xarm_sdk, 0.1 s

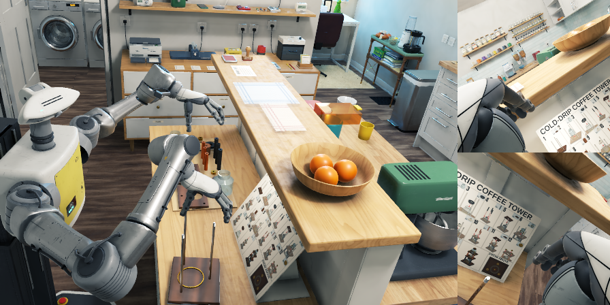R 570 -173 1154, 0 0 -100, 100 0 0, 104, tips 9 -10 133, 25 112 135, 7 113 135, -11 113 131. L 540 208 1240, 36 -17 -92, -93 1 -37, 104, tips 9 10 133, 25 -112 135, 6 -113 135, -11 -113 131. Base. Camera 591 -1080 1888, 3 86 -50, 100 1 8
right.set_servo_cartesian([570.3, -173.0, 1154.2, -179.9, 0.0, 90.0])
right.set_gripper_position(850)
right.move_thumb(8.8, -10.0, 133.1)
right.move_index(24.9, 112.3, 134.9)
right.move_middle(6.5, 112.7, 135.3)
right.move_ring(-11.4, 113.1, 131.3)
left.set_servo_cartesian([540.0, 207.6, 1239.5, -158.2, -8.8, -94.2])
left.set_gripper_position(850)
left.move_thumb(8.8, 10.0, 133.1)
left.move_index(24.9, -112.4, 134.9)
left.move_middle(6.5, -112.7, 135.3)
left.move_ring(-11.3, -113.2, 131.3)
base.move(0.0, 0.0, 0.0)

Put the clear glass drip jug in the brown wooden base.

right.set_servo_cartesian([570.3, -173.0, 1153.9, -179.9, 0.0, 90.0])
right.move_thumb(8.8, -9.9, 133.1)
right.move_index(24.9, 112.2, 134.9)
right.move_ring(-11.4, 113.0, 131.4)
left.set_servo_cartesian([508.4, 211.3, 1219.3, -167.6, -6.9, -91.8])
left.move_thumb(8.8, 9.9, 133.1)
left.move_index(24.9, -112.5, 134.8)
left.move_middle(6.5, -112.6, 135.3)
left.move_ring(-11.4, -113.2, 131.3)
